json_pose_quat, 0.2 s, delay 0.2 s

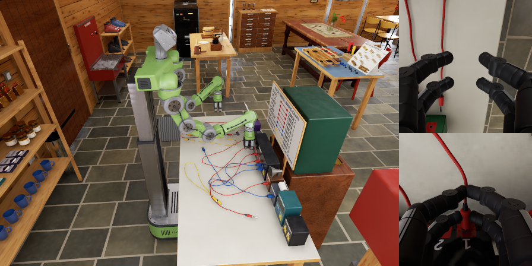R 566 -40 846, 2 0 -100, 2 100 0, 0, tips 18 -3 145, 18 6 146, -18 11 145, -18 -11 146. L 397 412 904, 0 0 -100, 0 100 0, 30, tips 18 23 147, 18 -23 147, -18 -23 147, -18 23 147. Base. Camera 187 -1363 1918, 2 82 -57, 100 -5 -3
{"right": {"position": [0.566, -0.040, 0.846], "rotation": [0.009, 0.009, 1.000, 0.001], "gripper": 0.000, "thumb": [0.018, -0.003, 0.145], "index": [0.018, 0.006, 0.146], "middle": [-0.018, 0.011, 0.145], "ring": [-0.018, -0.011, 0.146]}, "left": {"position": [0.397, 0.412, 0.904], "rotation": [0.001, 0.001, -1.000, 0.000], "gripper": 0.030, "thumb": [0.018, 0.023, 0.147], "index": [0.018, -0.023, 0.147], "middle": [-0.018, -0.023, 0.147], "ring": [-0.018, 0.023, 0.147]}, "base": [0.000, 0.000, 0.000]}

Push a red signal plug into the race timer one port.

{"right": {"position": [0.583, -0.040, 0.847], "rotation": [0.013, 0.007, 1.000, 0.001], "thumb": [0.018, 0.028, 0.122], "index": [0.018, -0.037, 0.108], "middle": [-0.018, -0.034, 0.111], "ring": [-0.018, 0.035, 0.110]}, "left": {"position": [0.398, 0.412, 0.903], "rotation": [0.002, 0.001, -1.000, 0.000]}}
